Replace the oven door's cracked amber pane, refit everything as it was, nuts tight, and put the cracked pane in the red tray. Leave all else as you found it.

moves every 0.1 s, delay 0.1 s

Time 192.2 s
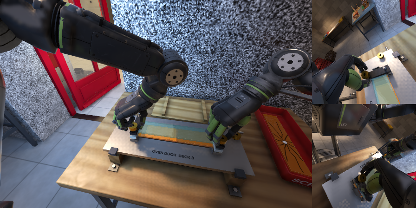C537 R547575312500600500404500472024t515527625i524567626m506566625r490540566l479539560e617543269 L480574326500600500600500498025t515474625i524434626m506433625r490460566l479461559e440498301

R499499499500524499500t500502499i500499500m500499500 L498499498500524500500t500500499m500505500
R499499499500544499500t502512496i499495498m500496498r500500499l500500499 L498499499500544500500t500489497i499506498m500504498r500500499l500500499e479497493
R499499498500550500500t503522492i498489496m499491496r500500497l501500497 L499499498500551499500t501478493i498510496m499508496r500500497l500500497
R499498499500549501500t504530488i498485495m499487494e511488470 L499499498500549499500t502468488i498514494m499510494
R498498500500547501500t505528489r500500497 L499499499500547500500t501471489i498515494m499511495r500500497
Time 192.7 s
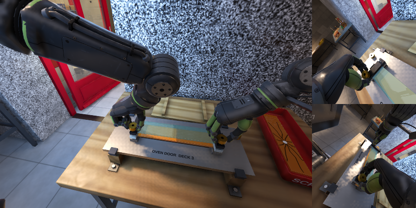C537 R547576312501600500404501526020t514530624i524566625m506565625r490540565l479539559e623541259 L480574325500600500584500446020t516472624i524437626m506437625r490460565l479460558e432498299

R498498499500546500500r500500497l501500497 L499499499500546500500i498516494r500500497l501499498e459511495
R497498500500545500500i497485495m500491496 L499498499500545499500i497517494r500500497l501499498
R497498500500545500500r500500497 L499498499500545499500m500512495r500500497l501499498
R498498500500546500500t506528489r500500497l500500498 L499499499500545499500r500500497l500500498e451528493
R498498501500547500500 L499499499499546499500
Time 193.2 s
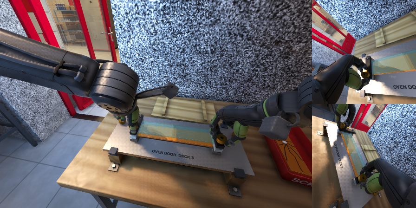C537 R547576312500600499458501591018t512530624i525564625m505562624r491540561l480539555e623532253 L480574326499600500513500401019t516470624i524436626m506437625r490460561l479459555e408506297

R498498501500548500500e471465526 L499499499499547499500r500499497l500500498
R498498501500548500500t508529489i497487496r499501498l500501498 L499499499500547499500
R498498501500546499500e459465528 L499499499500546499500
R498498501499545499500e456467525 L500499499499545499500t502473490r499499499l500499499
R498498501499546500500 L500498499499544499500e490534508
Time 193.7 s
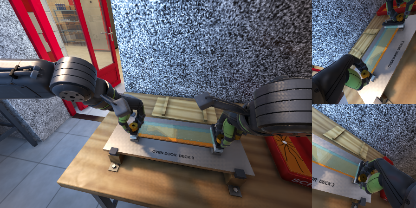C537 R547576312499600499543501590018t512530624i524564625m505562624r490540557l479540552e608516265 L480574326499600500432499427019t515470624i524437626m506436625r490459557l479459552e388525293

R498498501500546500500t509528489i497486495r500502499l500501499 L500498499499545499500e498539517
R498498501500548499500e456478516 L500499500499547499500r500499499e506535522
R499498501499551499500e450470506 L500499500499550500500t502476491i497514495m500511495l500500499
R499498501499553500500e450473503 L500499499500553500500t502480494i498512497m500509497r500499499
R499498501500555500500e459485505 L500499499500555500500t502479493i498512496m500509496r500499499
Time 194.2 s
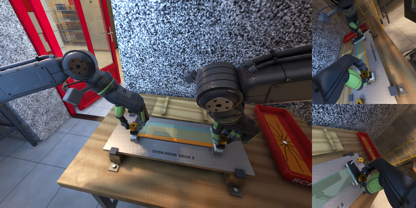C537 R547576312499600500597501523018t512531624i524564625m505563624r490542556l478541551e585502273 L480574326499600500400499506019t515471624i524437625m506436625r490458556l478458551e389541302

R499498501500545500500 L500498499500545499500t503476492i498514495m499511496
R500498501499523500500 L500498499500523499500t503480494i498512496m500509496
Rt510527490i497485495m501489496r500501500l500501500
hold
L501499499500500501500t504477493i497513496m499511496
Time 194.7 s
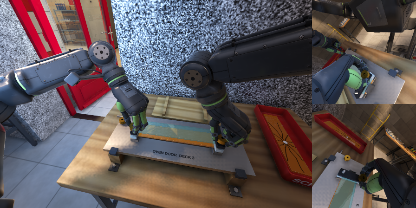C537 R547575312500600500593500463018t513531624i524565625m506563624r490543556l478542551e574498276 L480574325501600500422500563019t514471624i524438626m507436625r490457556l478458551e399543311

Lt504474491i497514495m499512495
Lt505472489i497515494m499513494
hold
hold
L502498499
L502497499
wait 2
R500498501500498500500t504517495i498490497m500493498 L502498499500498500500t502483495i499509497m500508497
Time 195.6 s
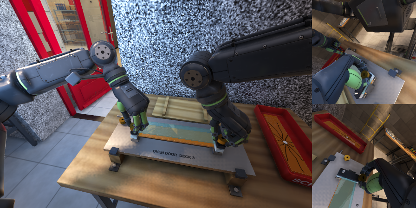C537 R547575312500600500593500463018t515531624i524565625m506563625r490543556l478542551e574498276 L480574325500600500422500563018t515471624i523438625m506437625r490457556l478458551e400543311

R500498501500493500500t501503500i500498500m500499500 L502498499500492500500t500497500i500502500m500501500
R500499501500474501500t500498500i500502500m500502500 L502498499500474500500t500502500i500498500m500498500
R501499501500455501500t500496500i500504500m500504500e518496487 L501498499501455500500t500503500i499496500m500496500
R500499500500447500500t501496500i500504500m500504500 L501499499501448500500t501503500i499495500m500496500
R500499499500446499500 L501499499500448500500t500502500m500497500e478487474
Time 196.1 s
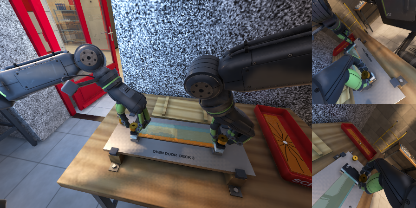C537 R547575313499600500600501509025t514528625i524568626m505568625r490543556l478542551e578498273 L480574325499600501402499520025t515474625i524435626m506434625r490457556l478458551e393542305

R501499498500449499500t500498500i500500499 L501499499499450500500i500497500m500499500
R501499498500453500500t500498500i500499500m501499500r500500503l500499501 L501498498500452500500r500501502l500501501
R501499499500455500500m501499500r500499504l501498505e541516479 L501499498500453500500r500502506l501502505
R501499500500455500500r500496505l500498503 L501499499500454500500r500501504l500501504e509477500
R502499499501454500500r500498505l501498506 L501499500500454500500r500501503l501501506
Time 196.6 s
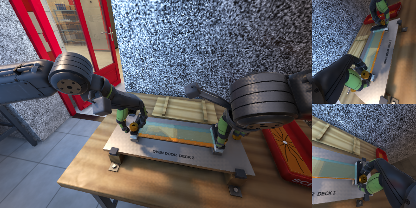C537 R547575312500600499552501585028t515525625i524569626m506568625r490542559l478540554e598503263 L480574325500600500425500434029t515475625i523431626m506432625r490459559l478460553e387535296

R502499499501452500500r500500504 L501499500500452500500r500501505
R502499499500451500500m500501500r500501503e538537476 L501499500500450501500l501501504e538465515
R502500500500453500500r500500502l500500502 L501499500500452501500r500500504l500500502
R501500500500456500500r500500502 L501499500500455500500r500500502e545467510
R500499500500458500500i499500500r500500502l500500501 L500499500500456500500t500499500e545469506
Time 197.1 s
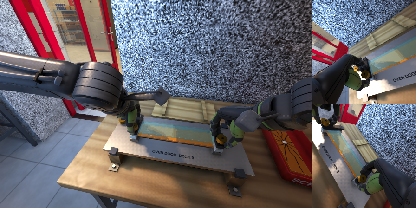C537 R546576312500600499459501591029t515525625i524569626m506569625r490541565l479539559e621524250 L480574326501600500512500401029t515476625i523431626m506432625r490460565l478461559e407515303

R499499500501457500500r500500501e512534506 L499499499500456501500
R499499500501456500500e509541517 L499500499499456501500
R501501500500453500500e502537524 L499500500499454500500e543478498
R500500500500449499500 L499500500500450500500e545472488
R499500499501447500500 L499498500501447501500e543478489
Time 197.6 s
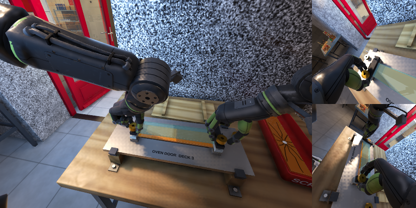C537 R547576312501600499407501537029t515525625i523569626m506569625r490541566l479539559e624540255 L480574325500600499578499438028t515475625i523431626m506432625r490460566l478461559e425505304

R498500498501446500500 L499499499500446501500e538487492
R497499499501461500500 L499499499500462500500
R497499500500483500500 L498499499500485500500
hold
R499499498 L499499498
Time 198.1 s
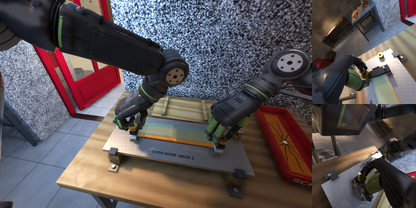C537 R546576312500600500404500472029t515525625i523569626m506569625r490541566l479539559e617543270 L480574325500600500600500498028t515475625i523431626m506432625r490460566l478461559e441498300

hold
hold
L499500500
L497500500
L497500499
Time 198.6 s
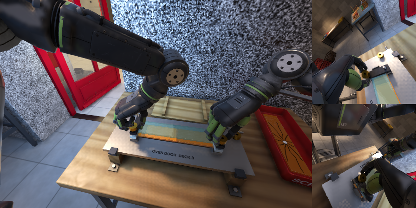C537 R547576312500600500404500472029t515525625i523569626m506569625r490541566l479539559e617543270 L480574325500600500600500498028t515475625i523431626m506432625r490460566l478461559e441498300

hold
hold
R500498499501502500500t500503500i500496500m500497500 L499499499501501499500t500497500i500503500m500502501
R500498498501507500500t500506500i500494500m500495500 L499499499501506499500t500494500i500506500m500504501
R499498498500525500500i500494500m500495500 L499499499500525500500m500505500
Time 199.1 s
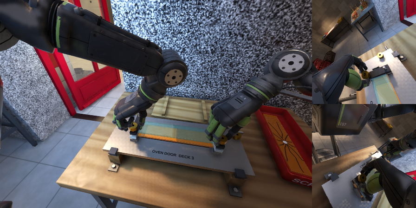C537 R547575312500600501403500477024t515527625i523566626m506567625r490541566l479539559e618543268 L480574325501600500600499494025t515473625i523434626m506433626r490460566l478461559e440498300

R499499499499544500500t500503500i500498500m500495500 L499499499500544500500t500500499i500506500m500506500e479497494
R500499499500551500500t501505499i500495499m500497499 L499499498500550499500t500493498i500503499m500503499
R500498499500549500500t502516495i499490497m499493497r500500498l500500498e511487470 L499499499500549499500t501482494i499508497m500507496r500499498l501500498
R499498500500547500500t503526491i498485495m499488494r500500497l501500497 L500499500500547500500t502471490i498513495m499511494r500500497
R499498500500545500500t504527489i497485494m499486493 L500499499500545500500t501471489i498514495m499512494l501500497
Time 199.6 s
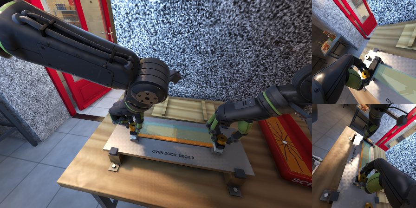C537 R547576312501600500415501552020t515530624i525564626m506565625r490541565l478539558e624540256 L480574326501600499566499425020t516471624i524436626m506436625r490460565l479461558e428498298

R499498500500545501500t503520493i497488496m500491496r500500497l501501497e497482494 L499499499500544499500t501477492i498511496m500510496r500500497e455517493
R499498500500546501500t503522492i497487496m500491496r500500497 L499499499500545499500t500480494m500509497r500500497l501500498
R499498500500546500500t503525490i497485495m500489496l500500498 L500499499500545499500t500481494i498510497r500500497l500500498
R499498500500547500500t504527489r500500497l500500498 L500499499500546499500t501479492i498512496m500511495r500500497l500500498e453534492
R499498500500548500500l500500498 L500499499500548500500t501479493l500500498
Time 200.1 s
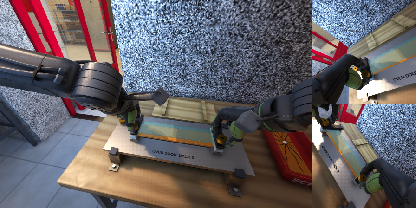C537 R547576312500600499493501600018t514530624i524563626m505563625r490541560l479540554e619526257 L480574326500600499478499403019t515470624i523436625m506436625r490460560l479460554e398513295

R499498500500547500500m500489495r500501497l500501498e464465529 L500499499500547500500t501481494i499511497m500510496r500499497l500499498
R499498500500546500500e459463526 L500499499500545499500t501480494l500499498
R499498500499546500500 L501499499500545499500
R499498500499546500500r499501498l500501499e458475523 L501498499500545500500t502481494r499499499l500499499e491536510
R499498500499546500500e458478519 L501499499500546500500t503479493l500499499e499540518
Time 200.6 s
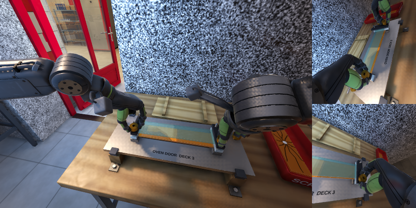C537 R547576312500600500565501576018t513531624i524563626m505564625r491541558l479541552e604513268 L480574326500600499416499446019t514470624i524437625m506436625r491459557l479459552e387528293

R499498500499548500500e455475512 L500499499500548500500t503476491i498511496m500511495r499499499e507534522
R500498499499551500500e453473506 L500499499500551500500t503479493i498510497m500510496r500499499
R500499499500553500500e453476503 L500499498500553499500t502481494i498509497m500509496r500498499
R500498499500555501500e462486505 L501499498500555499500t502480493i498511496m499510496
R500498499500543501500 L501499498500543500500t501481494i498510496
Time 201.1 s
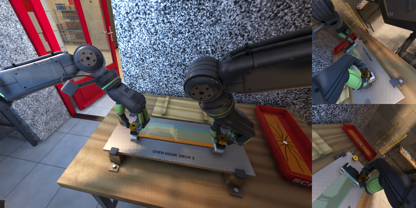C537 R547575312500600500598500481018t513531624i524563626m505564625r490542556l478541551e576498274 L480574325500600499411500546019t515470624i524436625m506436625r490457556l478458551e396542308

R500498499499521501500t507526490i497484494m500488495r500501499 L501498498500521500500t502481494
Lt502478492i499511496
Lt501481494i499510497
R499498499 Lt502478493i499511497m500510496
R499498499500499501500t503514496i498492498m500494498 L501498498501499500500t501489497i499505499m500505498
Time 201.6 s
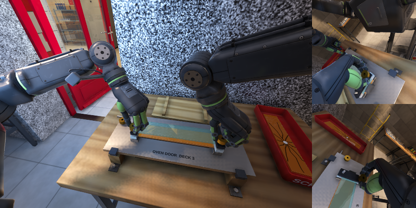C537 R547575312500600500593500464018t514531624i524564626m505564625r490543556l478541551e574498275 L480574325500600499422500562019t515470624i524437625m505436625r490457556l478458551e399543310

R499498499500497501500t499500500i500499500m500499500 L501498498501497500500t501500500i499500500m500501500
R500498499500484501500t500498500i500502500m500502500 L500499498500484500500t500502500i499497500m500498500
R500499499500464500500t500496500i500503500m500504500 L500499499500463501500t500503500i500496500m500496500
R499499499500450500500t500496500i500504500m500504500e520497486 L500499499501450501500i500496500
R500499499500447500500i500503500 L500499499501447500500
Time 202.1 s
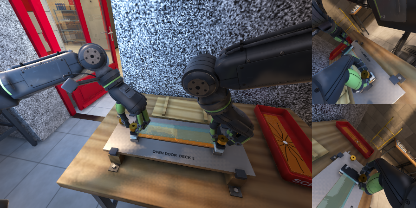C537 R547575312500600500600500500025t514527624i524567626m505567625r490543556l478541551e577498274 L480574325499600499404499529025t515473624i523433625m505433625r490457556l478458551e394543306

R501499498500449500500 L501498499500448499500e481486475
R502500499500452500500m501499500r500498502l500499502 L502498499500451500500t500501500r500501502l500501501
R502499499501454500500 L502499499500454500500i500501500
R501499499501454500500t501500500r500499504e542519478 L501499499500454500500i500501500
R501499500500454499500r500499503l500500502 L501499499500454500500r500502503l500500503
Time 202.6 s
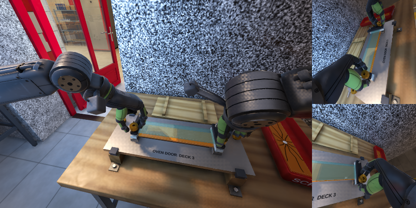C537 R547575312500600500551500586028t514525624i524569626m506568625r490541558l478540553e601505261 L480574325500600499425499434028t515475624i523433625m505432625r490458558l478459552e387534296

R502499499500454499500m500501500l501498503 L501499499500453500500i500499500m501500500r500503503l501501503e523470509
R502500499500452500500r500499505l501499505 L501499500500451500500r500502503
R502500499500452500500e535537477 L501498500500451501500r500500502l500500502
R501499500500455500500r500500504 L501499500500454501500r500500502l500500502
R500499500500457500500l500500502 L500500500500456500500r500500502l501501503e545467508
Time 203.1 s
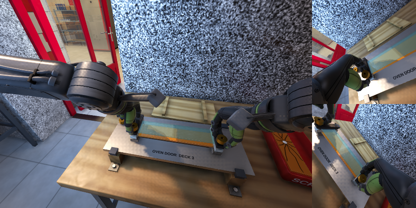C537 R547576312501600499474501597029t514525624i524569626m506569625r490540564l479539558e618519252 L480574325500600499496499400028t515475624i523432625m506432625r490460561l478460555e399520301

R500500500500457500500r500500502e514531499 L499500500500456500500r500500502l501501503
R500499500501456500500e511538510 L499499499500456501500r500500502
R500500500501454500500e505539520 L500499499500455501500r500500502l500500502e543480502
R500500500500451500500e498531526 L500499500500451500500r500500502e545474493
R499500499500448500500 L499499500500448500500e544475489
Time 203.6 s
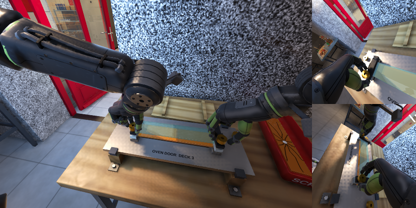C537 R547575312501600500411501545029t515525624i524569626m506569625r490540566l478539560e624538254 L480574325500600500573500431028t515475624i523432625m506432625r490460565l479461559e423506304

R498500499501446500500 L498499500500447500500e541480489
R498500499501452500500 L498499499500453500500
R498499499500472500500 L499499499500473500500
L498500499500492500500
L499499498
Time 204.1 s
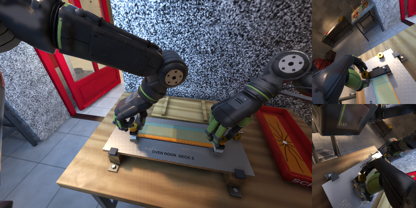C537 R547576312500600500404500472029t515525624i524569626m506569625r490540566l478539560e618544269 L480574325500600500600500499029t515475624i523432625m506432625r490460566l479461560e440499300

R499499498
hold
Rt500502500i500495499m500498500 Lt500497500i500502500m500503500
R499500500500501500500t500505500i500493499m500495500 L499500500500502500500t500494500i500505500m500505500
R499500500500504500500 L498500500499504500500m500505500
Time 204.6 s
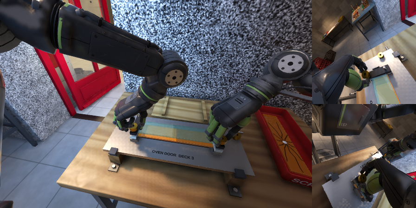C537 R547576312500600500404500473024t515527624i524565625m506567625r490540566l478539560e618544269 L480574325500600500600500498025t515473625i523433625m506434625r490460566l479461560e440499301

R499499500500520499500t500504500i499500500m500495500 L498500500499520500500t501500500i500505500m500505500e493498496
R499499500500540499500t501502500i499498500m500499500 L498500500500541500500t501496499i500501500m500501500
R499498499501550500500t502514496i498492498m500494497r500501498l501500499 L499499498501550500500t502483495i499506498m500506497r500499499l500500498
R499498499501550500500t504525491i498485496m500489495r500500497l501500497e513488468 L499498499500549499500t502471490i499511496m499511495r500500497l501500497
R499498499500548500500t505531487i497483494m500486493e507481474 L499499500500547499500t502467486i498516494m499514493
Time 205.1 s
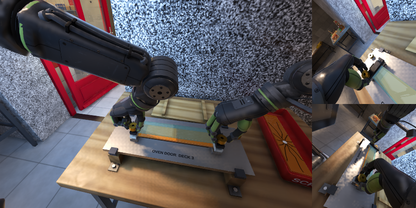C537 R547576312501600500408501540019t514530624i524564626m506563625r490540565l479539558e624541257 L480574326500600499575500434020t516471624i524436625m506437625r490460564l479461558e429498299

R498498499500546501500r500500497 L499498500500546499500t502469487r500500497l501499497
R498498499500544501500t505531487i497482493m499486494r500500497l501500497 L499498499500544500500t502469487i497516494m500514493r500500497e457514494
R498497499500544500500 L499498500500544500500l501499498
R497497500500546500500r500500497 L499498499500545499500t501469487r500500497l500500498
R497498500500547500500t506531487r500500497l500500498e480469519 L499498499500546499500l500500498e451533491
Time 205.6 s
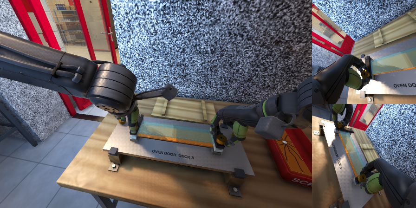C537 R547576312500600499471501596017t512530624i524563625m506562625r490540561l479539555e622531254 L480574326500600499500499400018t516470624i524436625m505438625r490460560l479460555e404509296

R497497500500547500500 L499498499500547499500
R497497500500548500500 L499498499500548499500r500499498l500499498
R497498500500547499500t509532487i498483494r500501498l500501498e461465530 L499498499500546499500e472532492
R497498500500545499500e457465525 L500498499500545500500
R497498501500545500500 L500498499501545500500r499499499l500499499e489533507
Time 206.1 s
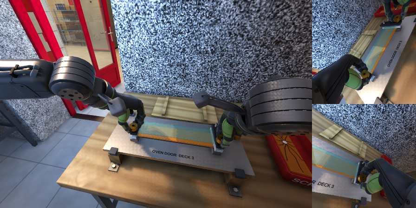C537 R547576312500600499547501588017t511530624i524563625m506562625r490540558l479540552e609517265 L480574326500600499429499430018t515469624i524436625m505437625r490459558l479459552e388524292

R497498501500546500500r499501499l500501499 L500498499500546499500e495540516
R497498501499547500500e456476516 L500498500500547499500e504536521
R497498501499549500500e451470506 L500498499500550500500t501469487r500499499
R498498501500552500500t511532487r500502499l500501500e451474504 L500498499500553500500
R498498501500555500500e458484506 L500498499500555500500
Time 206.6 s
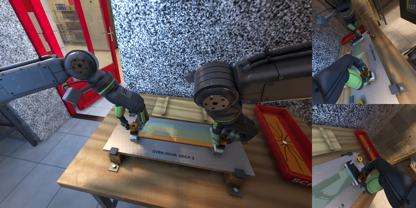C537 R547576312499600499598501518017t511531624i525563625m506563625r490541556l478541551e586503274 L480574326499600500401499511017t517469624i524436625m505438625r490458557l478458551e388541301

R498498502500549500500 L500498498500549499500
R498498502500528500500 L500498497500528499500t496471488i498518494r500499499
L500498497500510500500
Rt514531487m499484493 Lt491471487m501512494
hold
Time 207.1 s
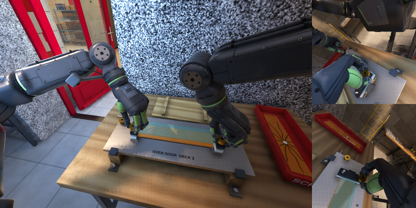C537 R547576312500600500593500464017t510532624i526563625m506563625r490543556l478542551e574499276 L480574326501600500422501562016t522469624i525436625m505439624r490457556l478458551e399543310

Rt510520493i497488496m500489496 Lt495480493i498511496m501508496
Rt502505499i499497499m501499499 L499499497t498495499i499502499m500502499
Rt499498500i500501500m501503500 Lt500502500i500498500m500499500
Rt499496500i500503500m501505500 Lt501503500i500495501m499498500
R500495501t501492500i500505500m501507500r500500501l500500501 L500496499500500501500t500506500i500493501m500495500r500501501l500500501
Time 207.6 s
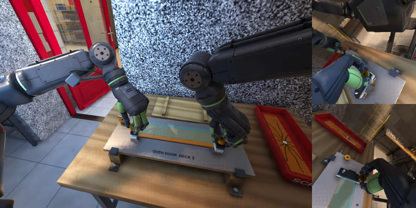C537 R547576312500600500593500464020t509530624i526565626m505565625r490543556l478542551e574499276 L480574326501600500422501563020t521471624i525436625m505437625r490457556l478458551e399543311

R500487500t504482500i500515499m501516500r500498504l500498504 L500487499t497516500i500486500m500484500r500502504
R501482499500498501500t504486500i498512499m501516499r500499504l500499503 L500482500501499501500t495513500i499489500m502484500r500501504l501502505
R503487499500493500500t504492501i498508500m500508500r500498506l501498505 L499487500501495500500t495508500m502490500r500501507l500501503
R507495502500485500500m500499500r500499505l500500503 L498495502500488500500t496502500m501498500r500501505l501502505
R512499506500472500500r500500504l500500503e516500491 L494499508500477500500r500500504l500501504
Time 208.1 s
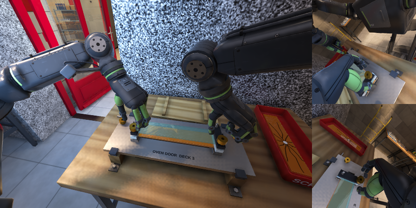C537 R548570313499600500597501475050t514514625i524579625m506581625r490540562l478540556e577498273 L479569326500600500417500555049t516485624i524422626m506421625r490459563l478460555e398541309

R516499509500461500500t501501500r500500502l500500502e526501486 L490499513500466501500m500501500r500500502
R519499510500454499500r500500502e536505482 L488499515500457501500r500500502
R521499510501452499500e544511478 L488499516501452500500l501500501
R522499510501451500500r500500502l501500501e550518474 L487499517501450500500
R522498511500450500500e553526471 L487498518500450500500
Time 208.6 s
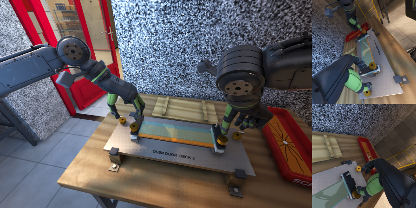C537 R557570318500600499588501548048t515516625i524579626m506578625r490540565l478540558e592500266 L473569334500600500401500488049t515485625i524422626m506421625r490460565l479461559e388540300

R522498512500450499500e552533468 L487498518500451500500
R521502511501452499500l500499501e548539469 L488502517500452500500
R519511509501457500500e539540475 L488511516501454501500
R515521508500466500500 L490520514501461501500
R510528505500479500500 L493527510500473500500
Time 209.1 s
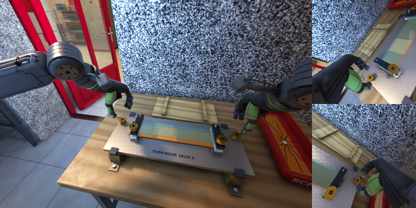C537 R567574325500600499520501598048t515516625i524579626m506578625r490541566l478539560e618518250 L466573345500600500448500415049t515485625i524422626m506421625r490460566l479461559e383537294

R505526502500489500500 L495526505500484500500
R501515500 L497515501
L499504499
R499499499501500500500 L500499498500500500500
hold
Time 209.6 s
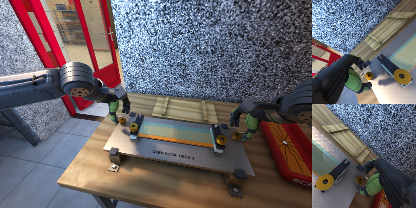C537 R569583326500600499505501600048t515516625i524579626m506578625r490541566l478539560e623527248 L464581347500600500466500406049t515485625i524422626m506421625r490460566l479461559e384539295

hold
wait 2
R501498499
R501498498 L500498499
hold
hold
